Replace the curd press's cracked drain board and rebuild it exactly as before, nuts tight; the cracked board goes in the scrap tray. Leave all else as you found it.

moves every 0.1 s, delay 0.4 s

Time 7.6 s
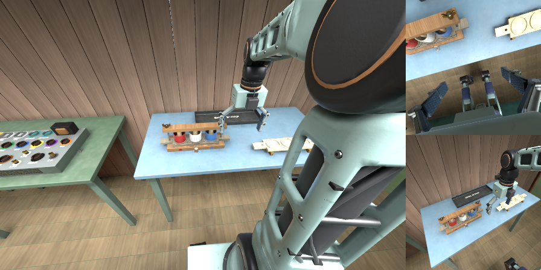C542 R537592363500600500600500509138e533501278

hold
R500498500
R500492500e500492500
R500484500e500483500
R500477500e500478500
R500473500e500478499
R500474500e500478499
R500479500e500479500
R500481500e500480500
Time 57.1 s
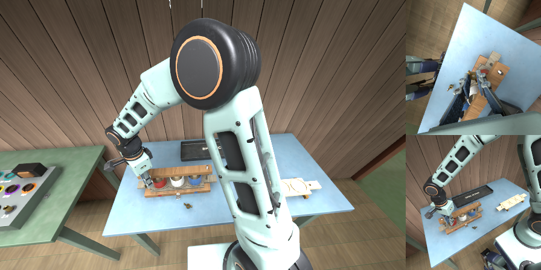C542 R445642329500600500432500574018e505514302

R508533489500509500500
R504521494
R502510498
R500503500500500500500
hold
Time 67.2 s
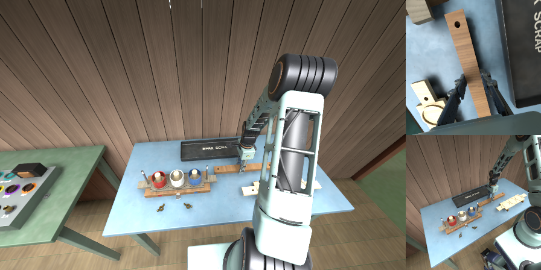C542 R552670375500600500491500600038e548528326

R500500500
hold
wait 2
R500500500500500500521
hold
hold
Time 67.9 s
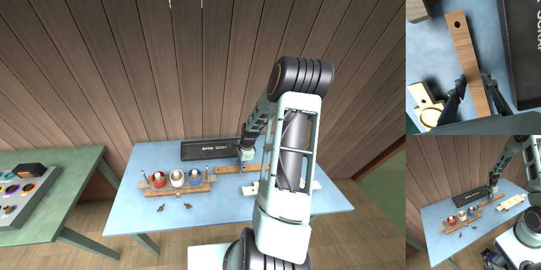C542 R553671375500600500491500600038e548528326

hold
hold
hold
hold
R500498500
R500492500
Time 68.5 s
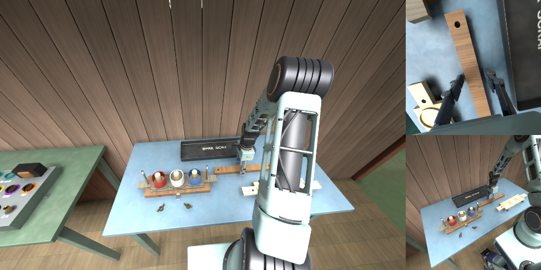C542 R553671375500600500491500600059e548528326

R500481499
R495471498500500500526
R485466495
R474466492
R466468489
R461469487
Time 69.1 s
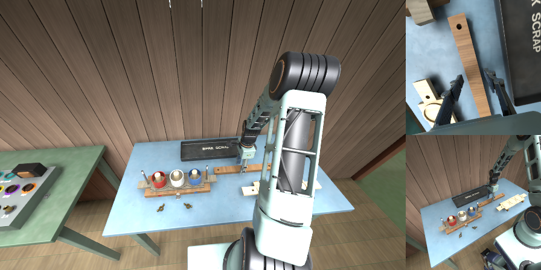C542 R552664374500600500491500600061e547524321

R460470486
R460471486
R459471486
R459471487
R458471486
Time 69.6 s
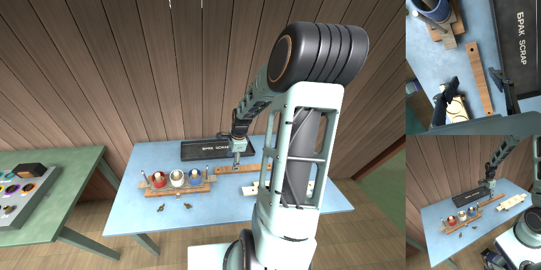C542 R536648369500600501491499600085e540514311

R457476485
R455486485
R454500485
R458517486
R465528488
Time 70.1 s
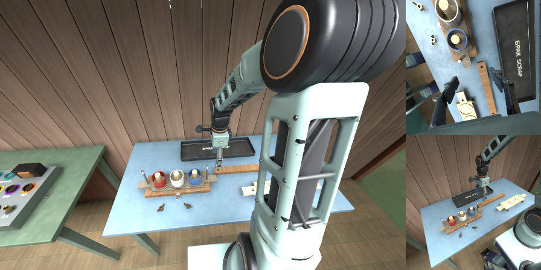C542 R514632361501600501491499600085e531507296

R475531492
R485527495500499501500
R494518498
R499509499
hold
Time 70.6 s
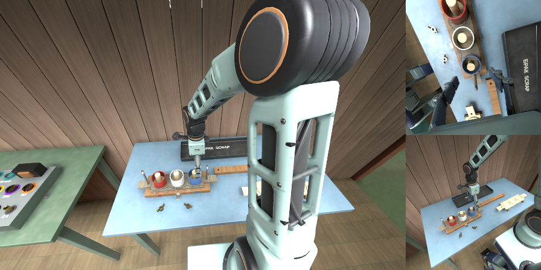C542 R492640353501600500491500600085e523508299

hold
hold
R500502501
R500505501
R501511500
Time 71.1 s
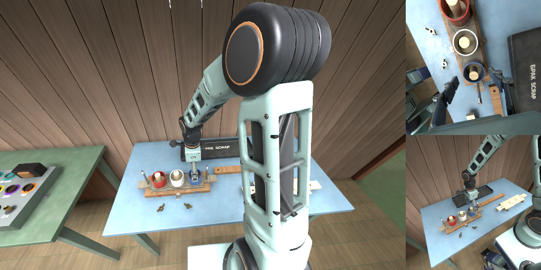C542 R490645352500600500490500599085e522510302

R501517500
R500520500
R500518500
R500512499
R500506499
R500502500
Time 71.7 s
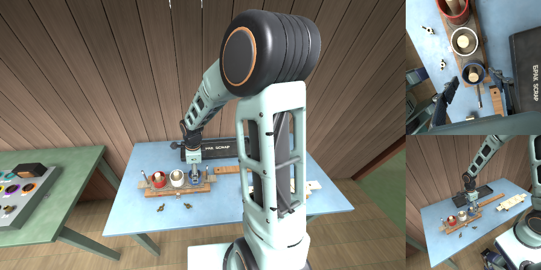C542 R490651353500600500490500599085e520513307

hold
R500500500500500500477
hold
hold
hold
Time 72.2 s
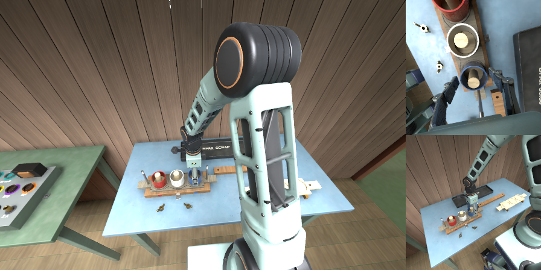C542 R490655352500600500490500599085e519514309

hold
hold
R500500500500500500494
hold
hold
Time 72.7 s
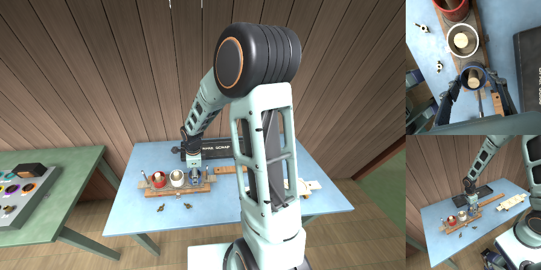C542 R490655352500600500490500599066e519514309

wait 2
R500497500
R500492500
R500482500
R500473500
R500468500
R500466500
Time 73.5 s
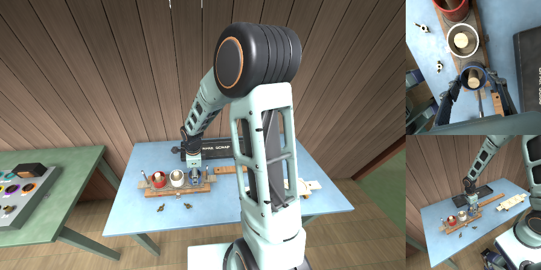C542 R490655352500600500490500599066e519514309

R500465500
R500465500
R502465500
R506467500
R521475499
